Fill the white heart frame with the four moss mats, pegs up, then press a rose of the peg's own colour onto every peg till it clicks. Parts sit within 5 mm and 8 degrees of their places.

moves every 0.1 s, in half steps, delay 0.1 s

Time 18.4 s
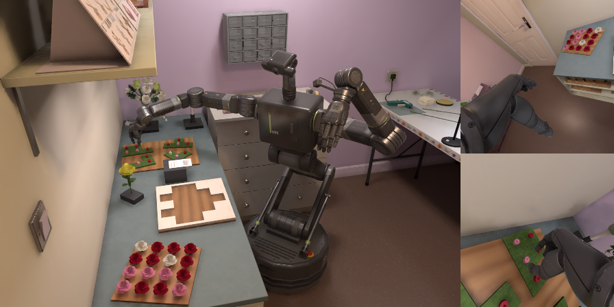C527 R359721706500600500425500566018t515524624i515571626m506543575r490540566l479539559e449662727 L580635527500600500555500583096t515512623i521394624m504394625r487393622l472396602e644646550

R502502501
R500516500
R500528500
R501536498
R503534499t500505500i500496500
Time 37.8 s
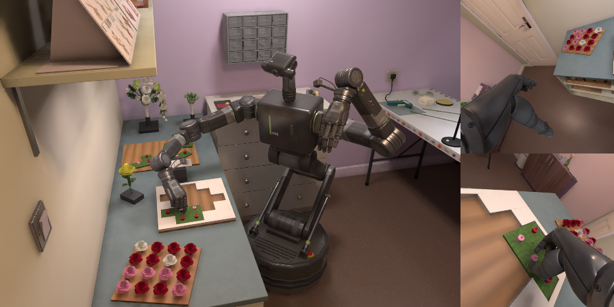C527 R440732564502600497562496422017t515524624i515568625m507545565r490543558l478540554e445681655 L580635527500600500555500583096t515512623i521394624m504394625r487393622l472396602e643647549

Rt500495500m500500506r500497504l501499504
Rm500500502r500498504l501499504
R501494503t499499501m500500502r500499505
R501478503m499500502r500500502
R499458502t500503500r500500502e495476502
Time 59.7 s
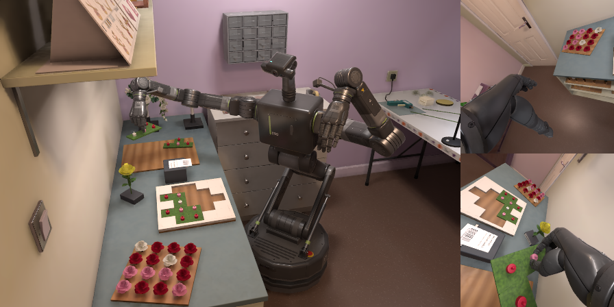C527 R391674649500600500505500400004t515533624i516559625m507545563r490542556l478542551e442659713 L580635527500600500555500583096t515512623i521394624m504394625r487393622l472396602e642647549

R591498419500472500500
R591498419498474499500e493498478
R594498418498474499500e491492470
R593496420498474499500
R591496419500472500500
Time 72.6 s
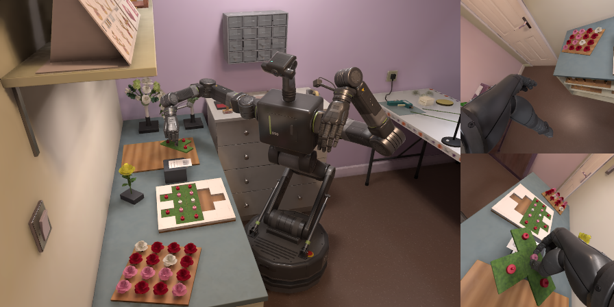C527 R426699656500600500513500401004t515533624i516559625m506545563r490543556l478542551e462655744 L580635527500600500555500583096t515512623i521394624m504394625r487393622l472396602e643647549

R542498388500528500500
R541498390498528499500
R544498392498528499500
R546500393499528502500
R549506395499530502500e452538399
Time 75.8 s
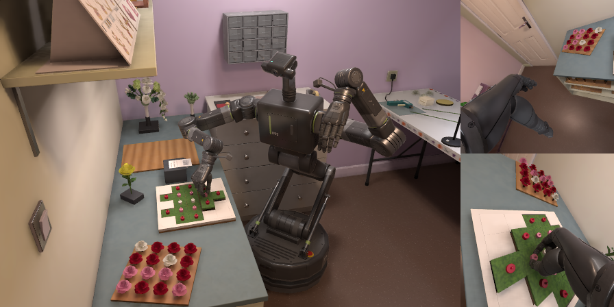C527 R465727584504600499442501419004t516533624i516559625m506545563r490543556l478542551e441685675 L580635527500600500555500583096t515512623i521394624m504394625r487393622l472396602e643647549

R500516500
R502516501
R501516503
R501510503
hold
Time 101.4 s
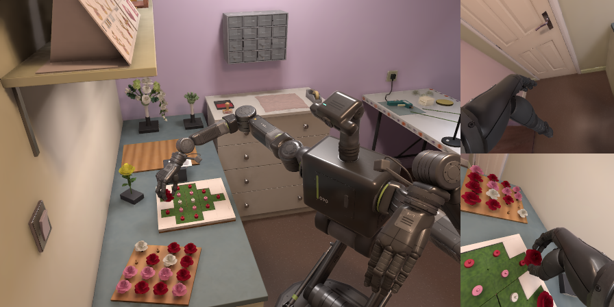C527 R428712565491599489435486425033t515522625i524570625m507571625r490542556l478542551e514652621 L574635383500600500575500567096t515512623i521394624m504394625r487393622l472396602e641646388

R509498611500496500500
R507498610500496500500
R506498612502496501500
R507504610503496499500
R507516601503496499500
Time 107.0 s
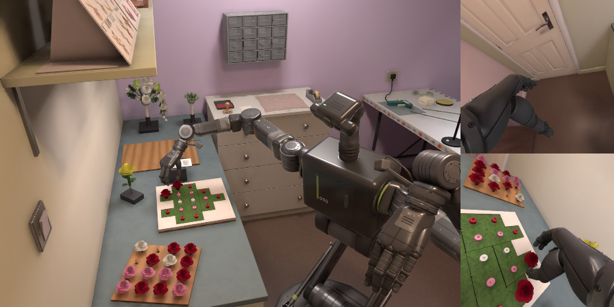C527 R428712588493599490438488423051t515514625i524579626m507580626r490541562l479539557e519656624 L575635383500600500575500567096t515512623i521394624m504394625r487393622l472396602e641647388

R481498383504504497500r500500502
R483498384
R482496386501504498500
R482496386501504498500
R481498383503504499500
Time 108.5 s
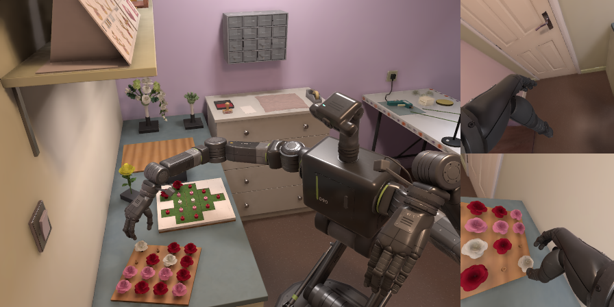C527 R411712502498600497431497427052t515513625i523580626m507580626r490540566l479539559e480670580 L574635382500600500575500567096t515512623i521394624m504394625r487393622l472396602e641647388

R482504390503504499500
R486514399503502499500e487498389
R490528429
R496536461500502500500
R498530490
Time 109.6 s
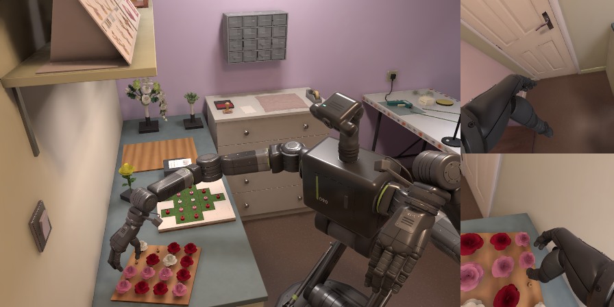C527 R407719475500600500429500429052t515513625i523580626m507580626r490540566l479539559e475673551 L575635382500600500575500567096t515512623i521394624m504394625r487393622l472396602e641647388

R499534502497500505500
R500532500t500503500i500497500m500497500
R502526501t500505500i500495500m500495500
R502520501t500505500i500495500m500495500
Rt500505500i500494500m500495500
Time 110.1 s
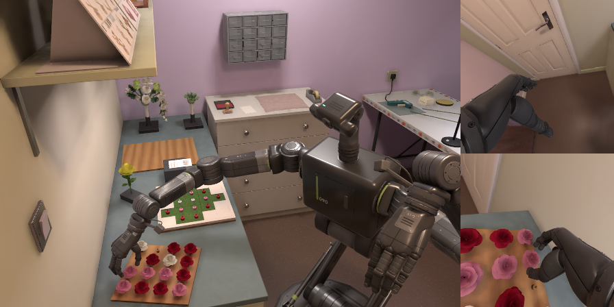C527 R406726474497600498429497429047t515516625i523578626m507578626r490540566l479539559e475676552 L574635382500600500575500567096t515512623i521394624m504394625r487393622l472396602e641647388

Rt500504500i500494500m500495500
R502498501t500499500i500494500m500499500
Ri500494500
Rt500504499i500498499m500498499
Rt501510499i500498499m500495499r500500499l500500499
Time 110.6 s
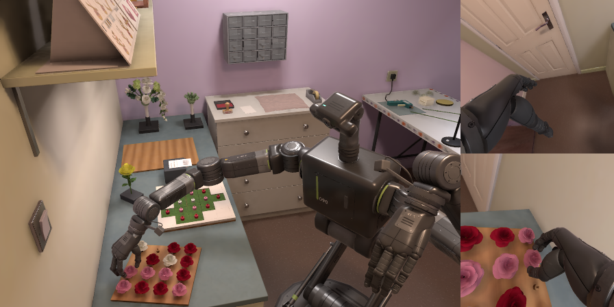C527 R406728474497600498429497429040t515517625i523570626m507574626r490540566l479539559e476677552 L575635382500600500575500567096t515512623i521394624m504394625r487393622l472396602e641647388

Rt501511498r500500497l500500497
R502498501t501508499m500497499l501500497
R502496501i500496499m499496499r500500497
R502480501r500500497l501501498
R502458501i499496499m500496499
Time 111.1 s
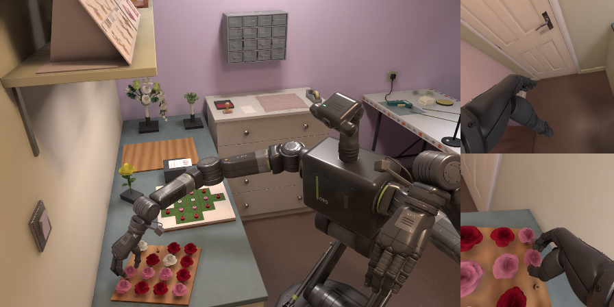C527 R406728474497600498429497429037t515520624i524570625m506573625r490540563l479539556e476677552 L575635382500600500575500567096t515512623i521394624m504394625r487393622l472396602e641647388

R503428511t501508499r500501498l500501498
R508414527499498502500m500496499
R514432562m500495499r500501498l500501499e500470568
R522464595498496499500t501509498i500496499l500501499
R525490615499496497500t501511498i500495499m500494498r500501498l500501498
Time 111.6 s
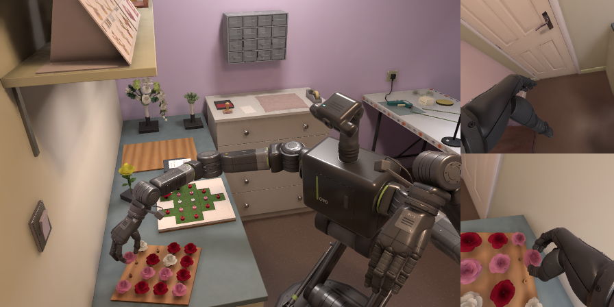C527 R407713479496600498430496429036t515520624i523569625m506573625r490541560l479540554e475671559 L575635382500600500575500567096t515512623i521394624m504394625r487393622l472396602e641647388

R528496617t501512498i499494499m500493498
R528500617501496498500r499501498
R528498617500496500500t501513497i499494499m500492497
R527498614500496500500l500500499
R528498617501496498500
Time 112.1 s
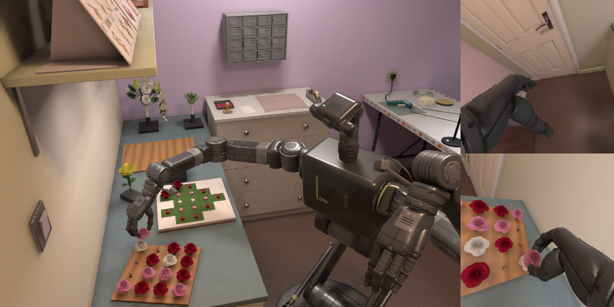C527 R414712508497600497432496427035t515521624i524569625m506572626r490542557l478541552e482670586 L574635383500600500575500567096t515512623i521394624m504394625r487393622l472396602e641647388

R527496614
R526496616500496500500
R526498616500496500500
R527498614
R529498615501496498500
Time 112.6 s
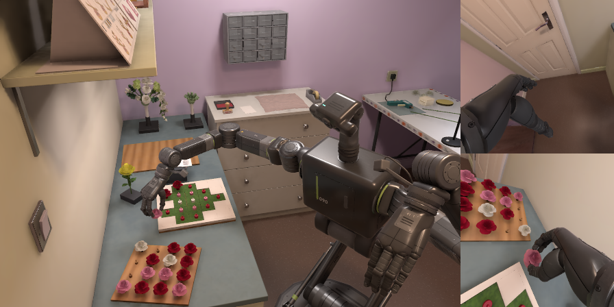C527 R421712537497600497434496425034t515521624i524568625m506572625r490542557l478541551e496664608 L574635383500600500575500567096t515512623i521394624m504394625r487393622l472396602e641647388

R527498614
R526496616500496500500e560478545
R527496614
R527498614500496500500
R527500614501496498500
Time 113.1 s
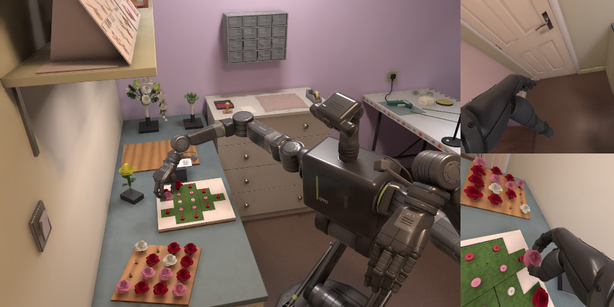C527 R427712566497600497437496423034t515521624i524568625m506572625r490542557l478541551e512657620 L574635383500600500575500567096t515512623i521394624m504394625r487393622l472396602e641647388

R526508612501496498500
R525518602500496500500
R518536568
R508544532
R502534508t500513498r500501499
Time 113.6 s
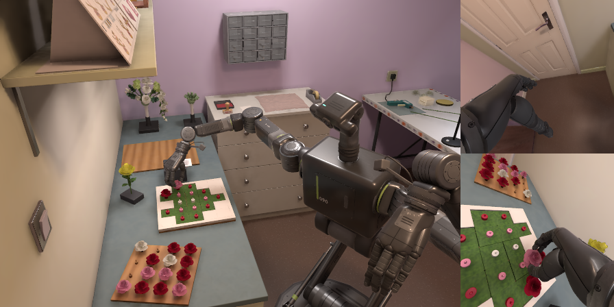C527 R434716592497600497439496421034t515521624i524568625m506572625r490542557l478541551e522656626 L575635383500600500575500567096t515512623i521394624m504394625r487393622l472396602e641647388

hold
hold
hold
hold
R500504496t502519495i499492498m500489496
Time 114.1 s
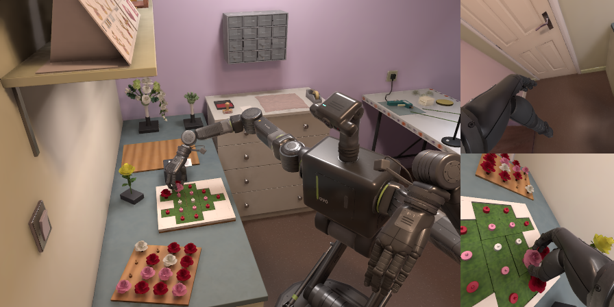C527 R434720593497600497439496421034t514521624i524568625m506572625r490543556l478541551e522656625 L575635383500600500575500567096t515512623i521394624m504394625r487393622l472396602e641647388

R501510494t502521495m500488496
R501516494t502522495i499491498
R502518496t502521495m500487496
R501520498
R501520498i498491498m500487495
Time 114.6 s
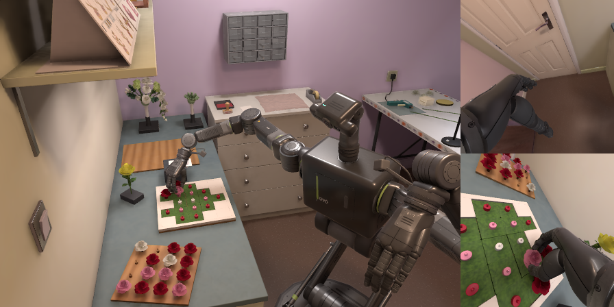C527 R434724592498600497439496421033t514521624i524568625m507572626r490543556l478541551e521657625 L574635383500600500575500567096t515512623i521394624m504394625r487393622l472396602e641647388

R501520498
R501526498
R501526498
Ri499491498m499489497
hold
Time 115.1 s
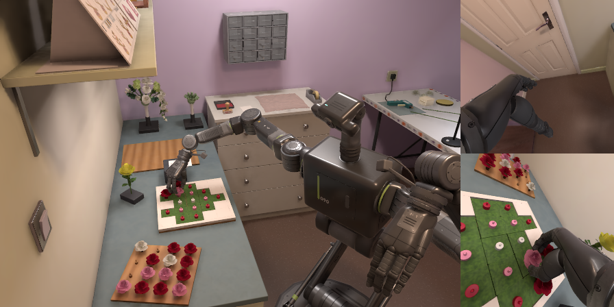C527 R434726592496600497439495421034t513520624i524567625m506571625r490543556l478541551e520658625 L575635382500600500575500567096t515512623i521394624m504394625r487393622l472396602e641647388

hold
R500516500t503515497i499494499m500493498
R500506500t502509499i499497500m500496499r500500501l501500501
R500496500t502508499i499498500r500499503l501499502
R501488498l501499503
R501488498r500499503
Rt501509499i500497499
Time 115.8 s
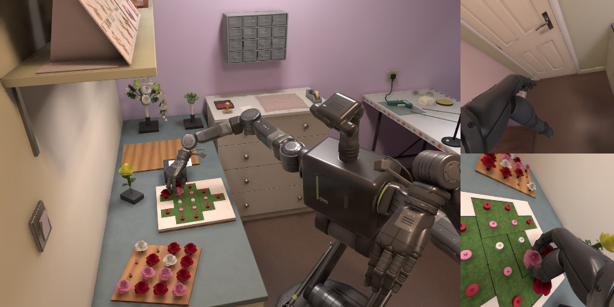C527 R434725592498600497439496421035t514520624i523568625m506572626r490542559l479541553e521657625 L574635383500600500575500567096t515512623i521394624m504394625r487393622l472396602e641647388

Rt501510499i500496499m500495498r500499500
Rt501512498i500495499m500494498r500500499l500500499
hold
R501500498t501514497i499494498m500492497r500501498l500501498
R501504498t501515497r500501498
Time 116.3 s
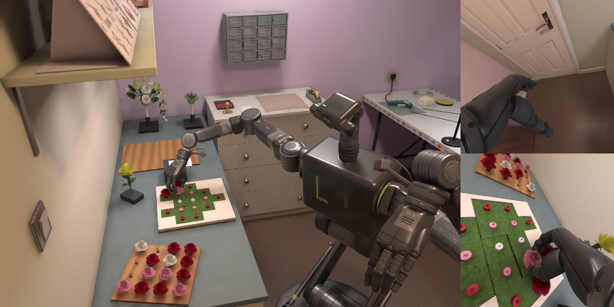C527 R434724592498600497439496421034t514521624i524567625m506572626r490542559l478540553e521657625 L574635383500600500575500567096t515512623i521394624m504394625r487393622l472396602e641647388

R501506498t500507499i499497500m500496499r500500499
Rt500499500i500500501m500500501r500499501l500499501
R501498498t500499500i500501500m500501500
Rt500499500i500502500m500502500
Rt500498500i500503500m500503500
Rt500498500i500504500m500504500
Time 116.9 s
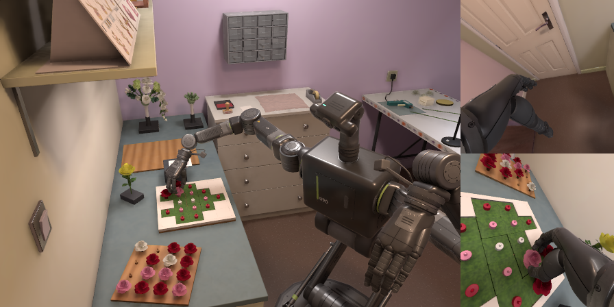C527 R434725592497600497439496421037t514518624i524569625m506573626r490541559l478540553e521657625 L575635383500600500575500567096t515512623i521394624m504394625r487393622l472396602e641647388

Rt501492500i500512500m500508500r500500502l501500502
Rt501494500i500510500m500506499r500498503l501498503
Rt501497500r500498503l501498503
Rt500501500r500499503l501499503
R502486501t500501500
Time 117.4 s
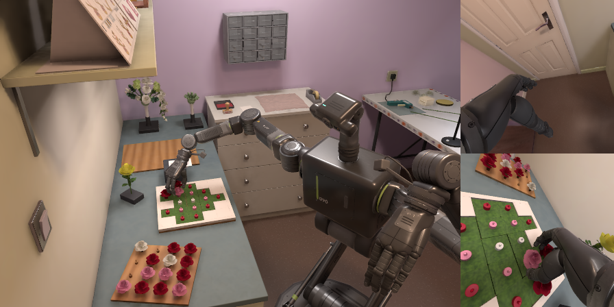C527 R434725592497600497439496421053t515512624i524580625m506581625r490539562l479538556e521657625 L574635383500600500575500567096t515512623i521394624m504394625r487393622l472396602e641647388

R502470501r500500502
R500448487r500500502l500500501
R499430463500502500500l500500501
R496436435
R494464406501504498500r500501501l500501501
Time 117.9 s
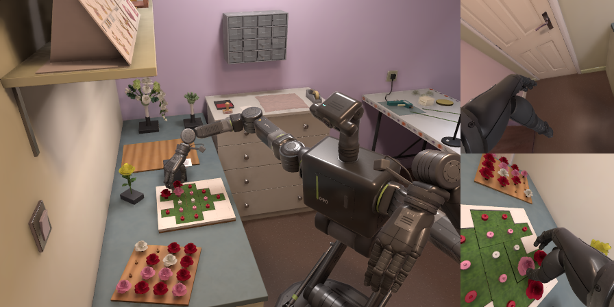C527 R433714588497600497438496421052t515513624i524580625m506581625r490540565l479538558e522655625 L574635383500600500575500567096t515512623i521394624m504394625r487393622l472396602e641647388

R490488383501504498500
R488498378501504498500
R490498379500504500500
R492498380500504500500
R492498380500504500500
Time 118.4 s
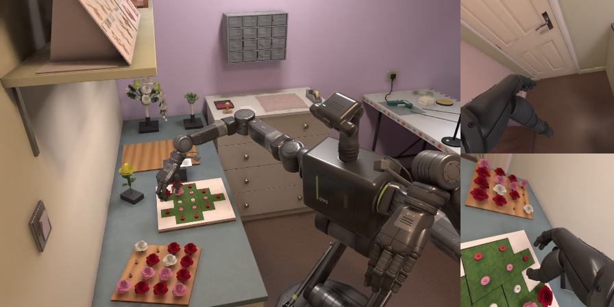C527 R430712560499600498436498423052t515513624i524580625m506581625r490540566l479539559e512655620 L574635383500600500575500567096t515512623i521394624m504394625r487393622l472396602e641647388

R492498380500504500500
R490498379500504500500
R490498379500504500500
R492496380501506498500
R492496380e438530421
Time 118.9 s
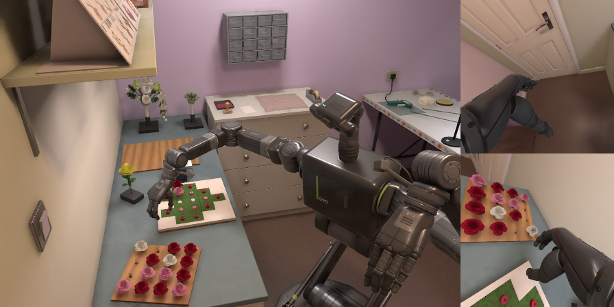C527 R427712530499600499433499425052t515513624i524580625m506581625r490540566l479539559e497664608 L574635383500600500575500567096t515512623i521394624m504394625r487393622l472396602e641647388

R491496382502504501500
R491496382502504501500
R492504383500504500500
R493508385500504500500
R494520406500504500500
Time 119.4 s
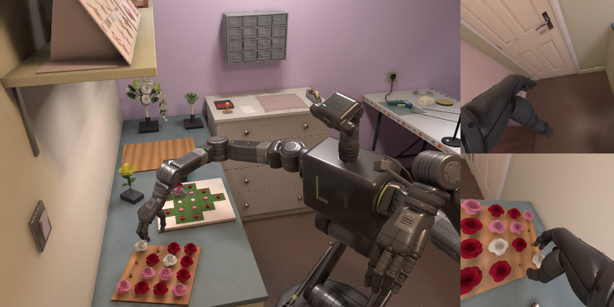C527 R425712503500600500431500428052t515513624i524580625m506581625r490540566l479539559e483671587 L574635382500600500575500567096t515512623i521394624m504394625r487393622l472396602e641647388

R497536442
R499538477
R502520496
hold
hold
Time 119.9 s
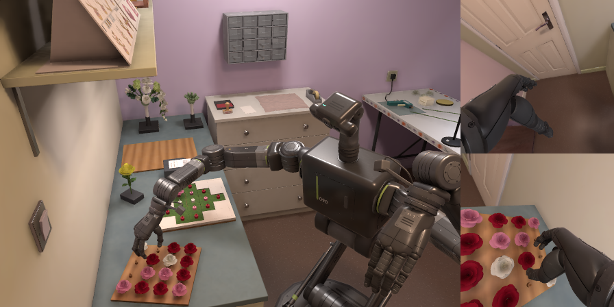C527 R423719489501600500429500429052t515513624i524580625m506581625r490540566l479539559e479675575 L574635382500600500575500567096t515512623i521394624m504394625r487393622l472396602e641647388

hold
R498512499502500501500
R496526498
R497534496503500499500
R498532499t500503500i500497500m500498500
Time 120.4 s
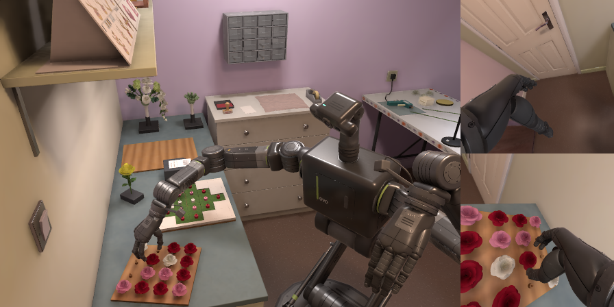C527 R423722488500600501429501429052t515513624i524580625m506581625r490540566l479539559e479676574 L575635382500600500575500567096t515512623i521394624m504394625r487393622l472396602e641647388

R502526501t500505500i500495500m500495500
R504520502t500505500i500495500
R502508501t500504500i500495500m500495500
Rt500504500i500495500m500496500
Rt500504500i500495500m500496500
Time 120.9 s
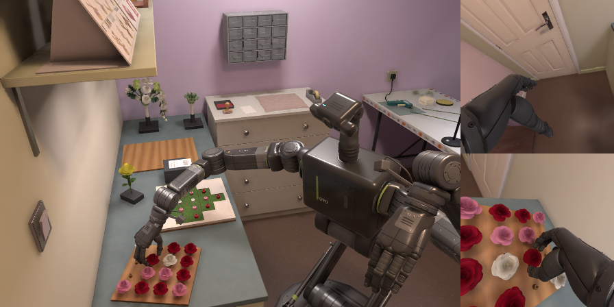C527 R423728488501600501429501429041t515518625i524574625m506575625r490540566l479539559e479678573 L574635382500600500575500567096t515512623i521394624m504394625r487393622l472396602e641647388

Rt500499500i500495500m500496500
Ri500499500m500496500
R502498501m500495500
Rm500495500
Rt500506499i499497499m500500499
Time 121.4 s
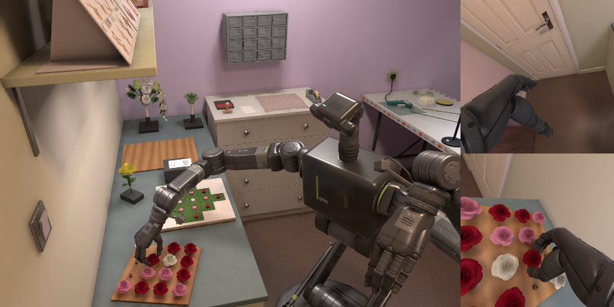C527 R423728488501600501429501429038t515517625i524571626m506569625r490540566l479539559e479678573 L574635382500600500575500567096t515512623i521394624m504394625r487393622l472396602e641647388

Rt501511499i499495499m500498499r500500498l500500498
R503500504t501514498i499493499m500496498r500500497
Rt500510499i500495500m500496499l501500497
Ri500495499r500500497
Rt500510498m500495498r500500497l501501498
Rt501511498i499494498m500494498r500500497l501501498
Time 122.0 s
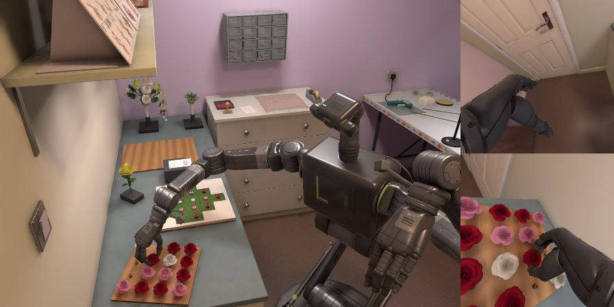C527 R423728489500600501429501429035t515519625i524569626m506570625r490540562l479539556e479678574 L575635382500600500575500567096t515512623i521394624m504394625r487393622l472396602e641647388

Rt501513498r500500497l500500498
R502490501i499494499l500500498
R502472501r500501497l500500498e496484498
R502444505t501510498i499495499l500501498
R501418514t501505499i499495499m500495499
R502420542500498500500t500501500i500497500m500498501r499501499l500501499
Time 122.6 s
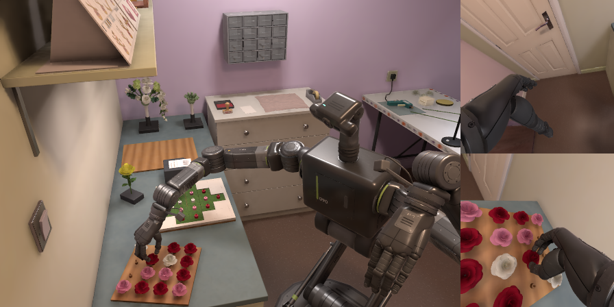C527 R423723489501600501429501429021t515529623i523564624m506565623r491541558l479540552e479676574 L574635382500600500575500567096t515512623i521394624m504394625r487393622l472396602e641646388

R503446579500496500500t500502500l500501500
R504476607501494498500t499499501i501500501m500499501r500499509l500498508
R503492604t499500501i501498501m500497501
R503496563500496500500t500501501i500497501
Rt500503500i500495500m501496500
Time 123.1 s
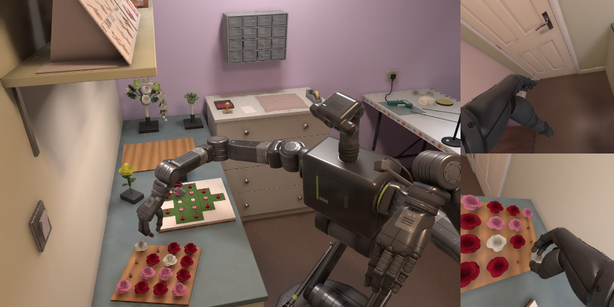C527 R424712507501600502432502427018t515529624i524562625m506562625r490540564l478539558e484670589 L574635383500600500575500567096t515512623i521394624m504394625r487393622l472396602e641646388

Rt500504500i500494500m501495500
Rt500504500i500494500m500495500
Ri500494500m500495500
Rt500503501i500495500m500495500
Rt500504500m500495500
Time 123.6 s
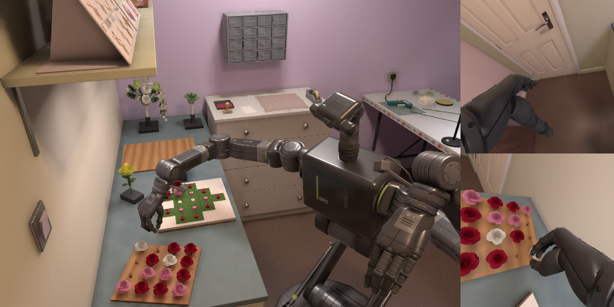C527 R424712510501600502432502426005t515534624i524553626m506555625r490540566l478539560e485670591 L574635382500600500575499567096t515512623i521394624m504394625r487393622l472396602e641647388

Rt500505500
Rt500506500
Rt500505500
Rt500502499i499499499m500499499
Rt500505498i499497499m500497499r500500499l501500499
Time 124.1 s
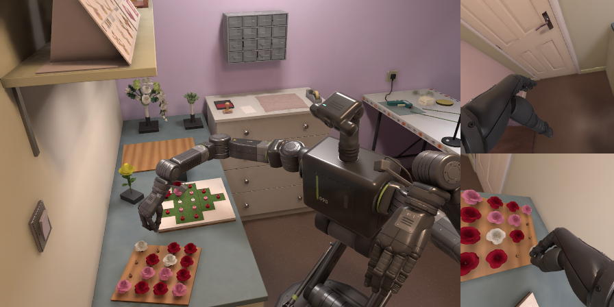C527 R424712510501600502432502426000t515540625i524551626m506551625r490540566l478539560e485670591 L574635382500600500575500567096t515512623i521394624m504394625r487393622l472396602e641646388

Rt500507497i499496498m499496498r500500497l501500497
R502498492t500504498i499498499m500498499r500500498l501500498
R502498471501500503500t500495501i502510502m500508501
R503500443t500480501i501520502m500518501r500500502l500500501
R506504412502500505500t500473501i501524500m501528501l500500502
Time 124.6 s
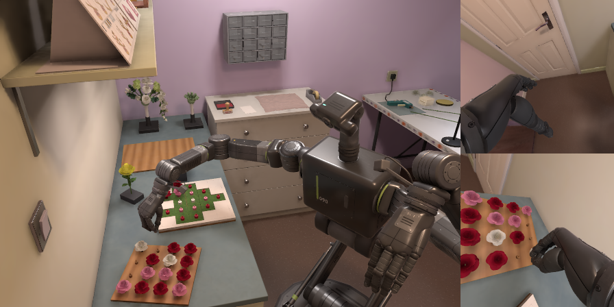C527 R424712508500600502432501426000t515540624i524552626m506551625r490540564l479539557e484670589 L574635383500600500575500567096t515512623i521394624m504394625r487393622l472396602e641646388

R506514404501500507500i500520499m500520500
R505530428501500507500i499513498m500513499
R504538463
R503528490
Ri500501500
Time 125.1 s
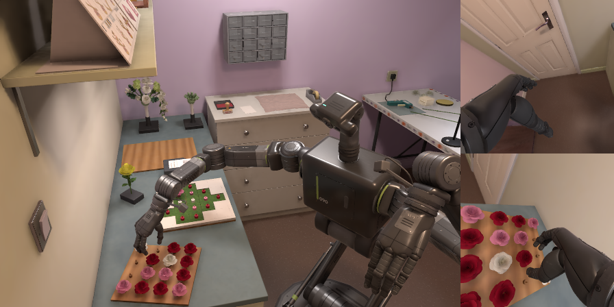C527 R424718490496600503432500426050t515514625i524579625m507579625r490540566l479539559e479675576 L574635382500600500575499567096t515512623i521394624m504394625r487393622l472396602e641646388

L502498501
hold
R501498498
R500506496
R498518492503500499500
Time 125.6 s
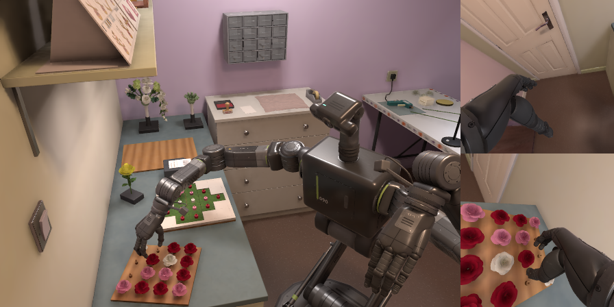C527 R424719490496600503432499426052t515513625i524580625m507580625r490540566l479539559e479676576 L574635382500600500575500567096t515512623i521394624m504394625r487393622l472396602e641647388

R498528492
R498532495503500499500t500502499i500499500m500499500
R500528500t500506499i500495500m500495500
R502520501t500505500
R501510503t500504500i500495500m500495500
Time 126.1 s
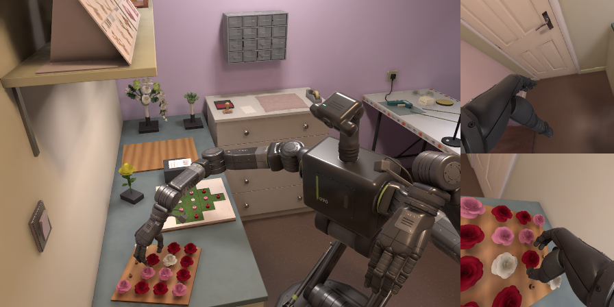C527 R423726488497600505432501426048t515516624i524579625m507579625r490540566l479539559e479678573 L574635382500600500575500567096t515512623i521394624m504394625r487393622l472396602e641647388

Rt500503500i500495500m500495500
Rt500504500m500495500
Ri500496500m500495500
Rt500499500i500496500m499500500
Ri500496500m500501500
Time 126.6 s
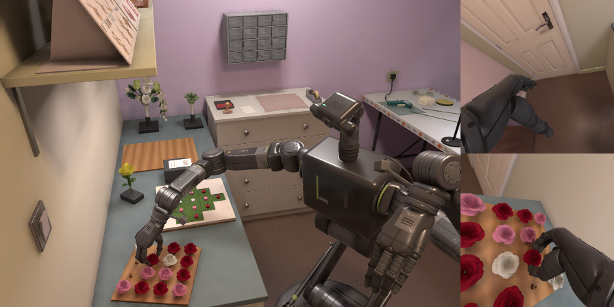C527 R423728488497600504432501426036t515520624i524571625m506572626r490540566l479539559e479679573 L574635382500600500575500567096t515512623i521394624m504394625r487393622l472396602e641646388

Ri500496500
R502492501i500496500
R502476501t500502500i499500500m500499500
R501454503t500507499i499499499m500497499r500500499l500500499
R502428513t500508499i499499499m500496499r500500497l500500497e497470510
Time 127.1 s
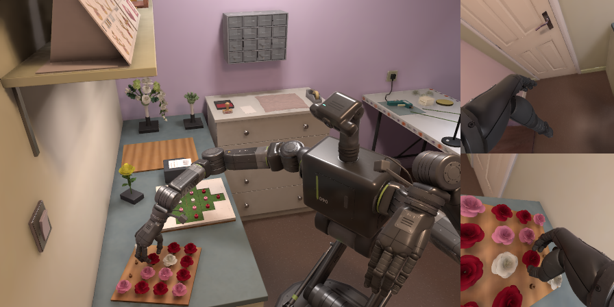C527 R423726488497600505432501426035t515519624i524567625m506573625r490540566l479539559e479678573 L574635382500600500575500567096t515512623i521394624m504394625r487393622l472396602e641647388

R503418533500498500500t500507499i500497500m500496499l501500497
R503438570499496502500t500500501i501499501m500498501r500500502l500500501
R504470599499496502500t500501501i501498501m500497501
R503492617499496502500t500502501i500496501m500496501
R504496620499496502500t500504500i500495500m500495500l500500501
